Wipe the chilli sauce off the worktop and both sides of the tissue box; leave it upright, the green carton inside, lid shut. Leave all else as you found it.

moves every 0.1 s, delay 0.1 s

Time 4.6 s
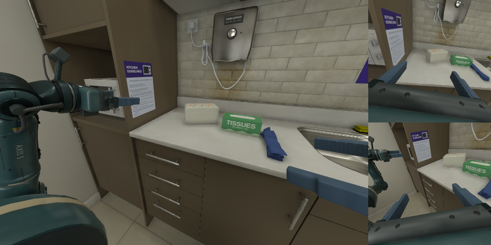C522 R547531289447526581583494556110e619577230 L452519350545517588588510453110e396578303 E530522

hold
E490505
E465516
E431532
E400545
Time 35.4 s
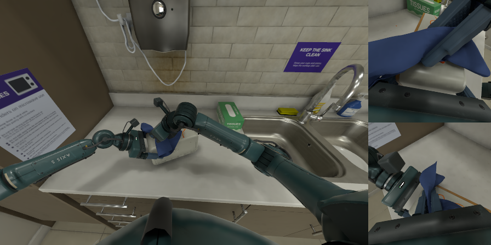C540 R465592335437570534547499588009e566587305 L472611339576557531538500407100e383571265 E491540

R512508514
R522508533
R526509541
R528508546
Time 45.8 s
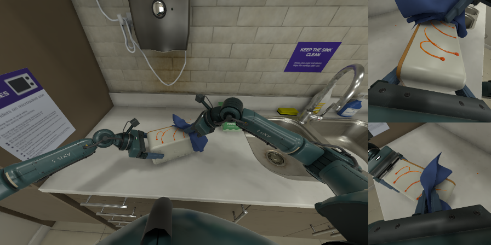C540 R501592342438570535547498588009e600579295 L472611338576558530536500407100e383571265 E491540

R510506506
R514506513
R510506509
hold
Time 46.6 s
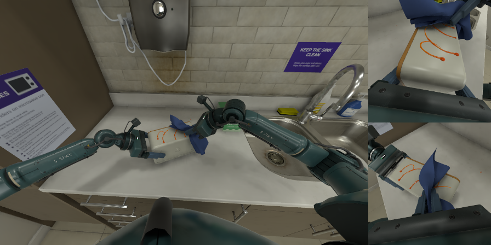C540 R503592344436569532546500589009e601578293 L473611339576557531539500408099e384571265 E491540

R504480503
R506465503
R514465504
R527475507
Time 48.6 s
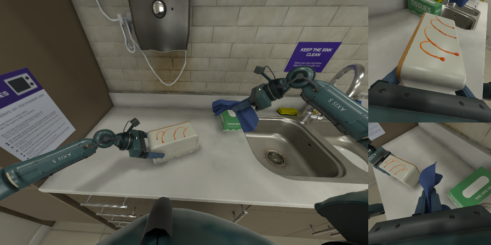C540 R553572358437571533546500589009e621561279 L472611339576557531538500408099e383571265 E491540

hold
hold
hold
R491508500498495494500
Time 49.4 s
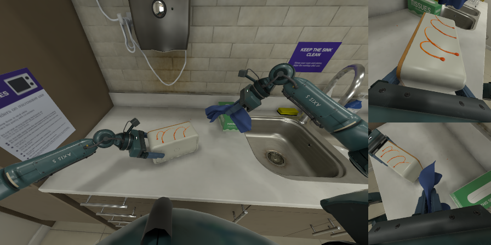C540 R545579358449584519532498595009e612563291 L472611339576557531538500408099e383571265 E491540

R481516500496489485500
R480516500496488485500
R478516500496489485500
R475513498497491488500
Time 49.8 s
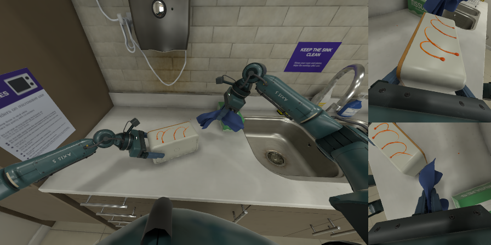C540 R536586359467594507516499599009e600562303 L472611339576557531538500408099e383571265 E491540

R472510496498493491500
R466506493499496495500
R460503490
R457501489
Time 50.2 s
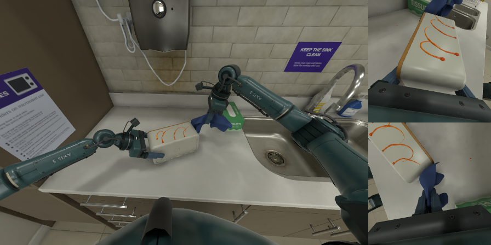C540 R519589355475597503510500600009e588563309 L472611339576557531538500408099e383571265 E491540

R457501488
R458500488500500501500
R459501488501501503500
R461501489502505508500
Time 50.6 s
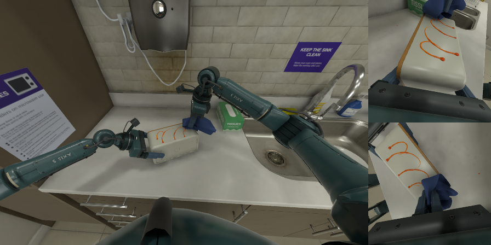C540 R501590350472596504511499599009e578564313 L472611339576557531538500408099e383571265 E491540

R463501490503509512500
R466500491504511514500
R467499491505511515500
R466499491505511515500e495522492
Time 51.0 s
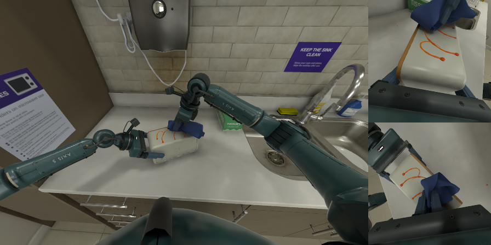C540 R486589346454587516527497596009e575570312 L472611339576557531538500408099e383571265 E491540

R467499491505511515500
R467499491504511515500
R468499492504511515500
R469501492504509512500
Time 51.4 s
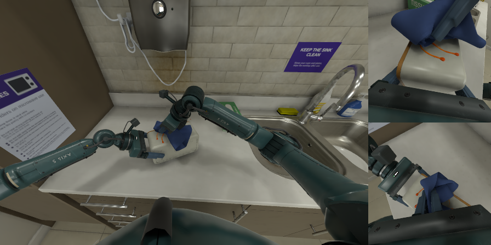C540 R474589343441576527541499591009e571579308 L472611339576557531538500408099e383571265 E491540

R471502493503506508500
R472504494
R475504496500502501500
R485503498500501500500
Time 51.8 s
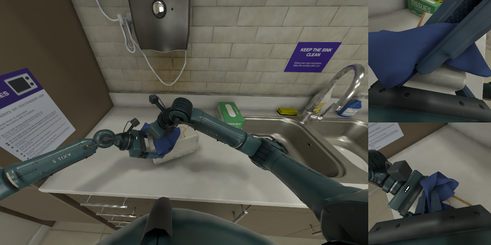C540 R462591340437571532546500589009e563582308 L472611339576557531538500408099e383571265 E491540

R495501499
hold
hold
hold
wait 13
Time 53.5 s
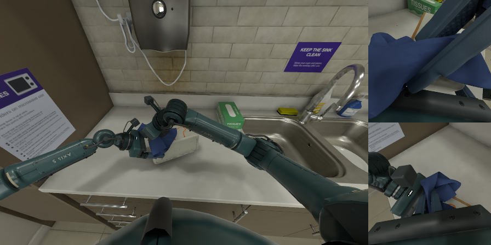C540 R460591340437571532546500589009e561582308 L472611339576557531538500408099e383571265 E491540

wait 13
R505498507
R510496513
R513496517
R513500517
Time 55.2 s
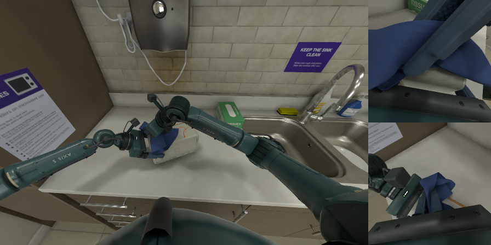C540 R464590344437571532546500589009e564581308 L472611339576557531538500408099e383571265 E491540

R510504513
R507506508
R503504503
hold
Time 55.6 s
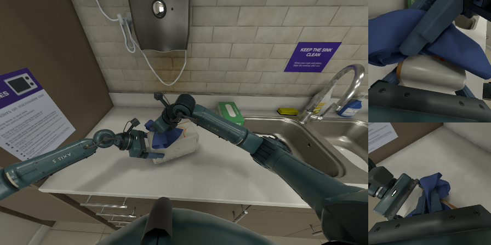C540 R467591348437571532546500589009e567581308 L472611339576558531538500408099e383571265 E491540

R500501500
hold
hold
hold
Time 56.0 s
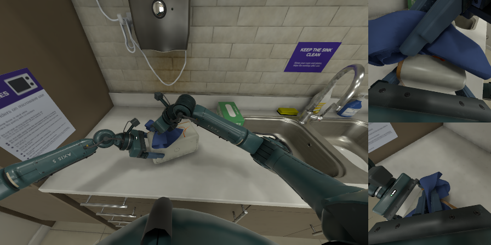C540 R467591348437571533546500589009e567581308 L472611339576557531538500408099e383571265 E491540

hold
hold
hold
hold
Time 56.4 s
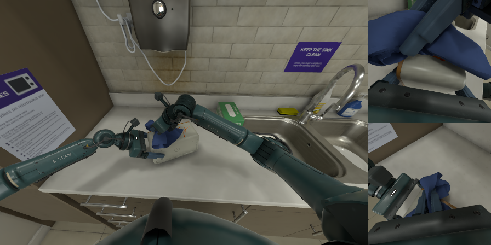C540 R467591348437571533546500589009e567581308 L472611339576557531538500408099e383571265 E491540

hold
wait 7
R500502500
R500504500
R500505500
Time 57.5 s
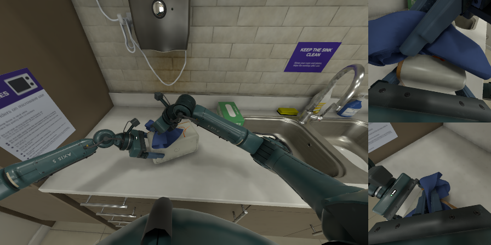C540 R467591348437571533546500589009e567581308 L472611339576557531538500408099e383571265 E491540

R500506500
R497507494
R492507481
R487507469
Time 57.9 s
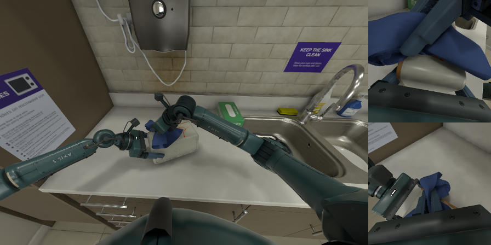C540 R466592347437570534546499589009e566582307 L472612339576558531539500408099e383571265 E491540

R486507465
R494507479
R509507509
R522507531
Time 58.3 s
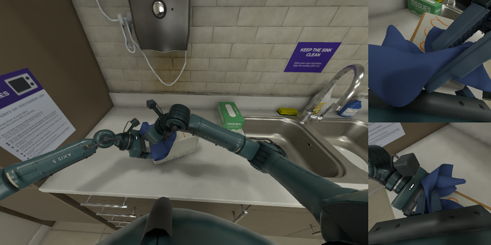C540 R463592338436570532545500589009e565584306 L473612339575558531538500408099e383571265 E491540

R530508544
R521509527
R502509492
R487508464
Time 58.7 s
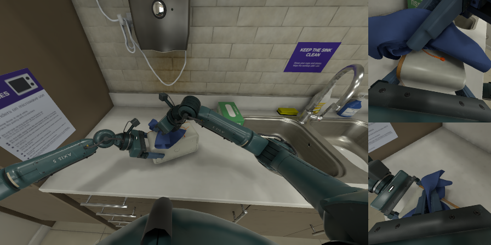C540 R470592347436569533546499589009e571582306 L472612339576558531538500408099e383571265 E491540

R479508450
R486508465
R503508498
R517507525
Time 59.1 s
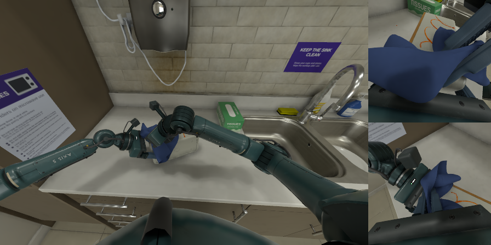C540 R465592334436570533546499589009e568584306 L473611339576558531538500408099e383571265 E491540

R525508538
R524509539
R524509539
R517509525
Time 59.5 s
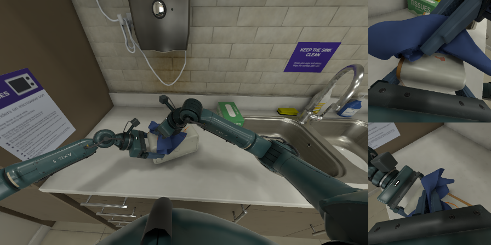C540 R473592348436569533545500589009e574581306 L472612339576558531538500408099e383571265 E491540

R502508496
R490508473
R484508460
R482508459
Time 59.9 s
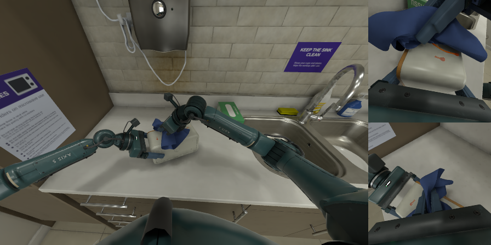C540 R473592345437570534546499589009e573583305 L472612339576558531538500408099e383571265 E491540

R482508459
R490508475
R506508505
R520509531
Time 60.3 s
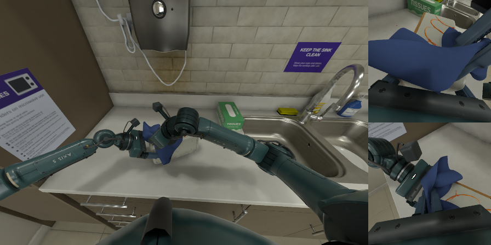C540 R468592332436570533546499589009e571584305 L473612339576557531538500408099e383571265 E491540

R527509543
R528509545
R527509545
R520509530
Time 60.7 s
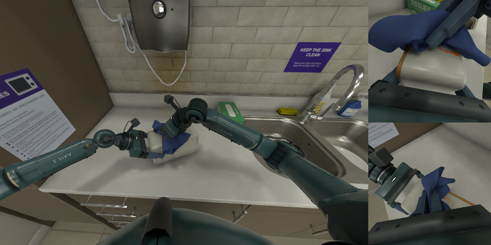C540 R479591351436569533545500589009e578580306 L472612339576558531538500408099e383571265 E491540

R506508500
R494508476
R487508465
R488508469
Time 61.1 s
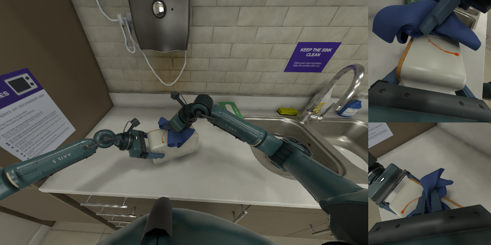C540 R479591348437569534546499589009e579582304 L472611339576558531538500408099e383571265 E491540

R493508483
R498508494
hold
hold
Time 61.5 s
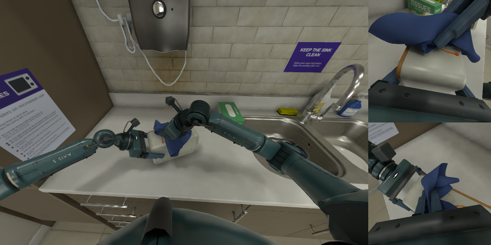C540 R477592342437570534546499589009e578582304 L472612339576558531538500408099e383571265 E491540

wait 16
R499508497
R493508487
R486508474
R482508467
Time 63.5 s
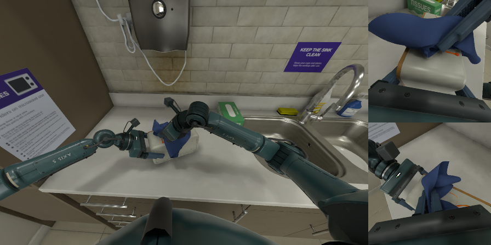C540 R474592337437570534546499589009e576583304 L472612339576558531538500408099e383571265 E491540

R482508468
R496508492
R513509523
R526509545
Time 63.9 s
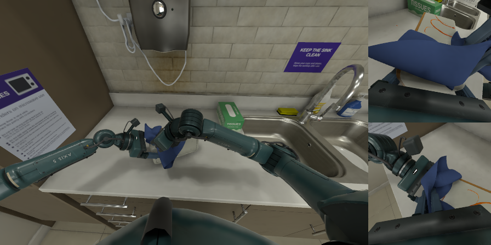C540 R474592336436570532545500589009e575584304 L472612339575558531538500408099e383571265 E491540

R529509551
R529509551
R528509547
R513508518
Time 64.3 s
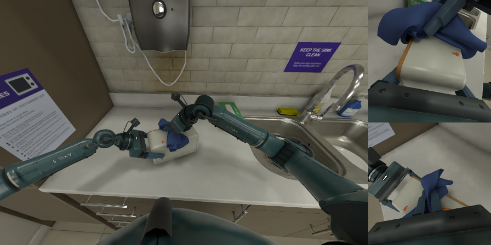C540 R484591354436569533545500589009e582580305 L472612339576558531538500408099e383571265 E491540

R494508481
R482508456
R479508449
R478507449
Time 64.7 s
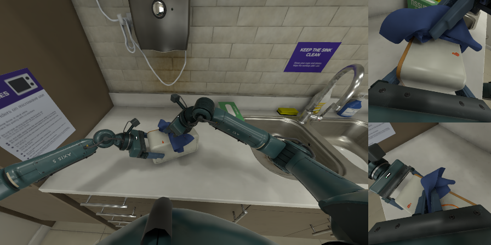C540 R479592341437570534546499589009e580582304 L472612339576558531538500408099e383571265 E491540

R479507451498500499500
R492508478
R509508513
R521508535
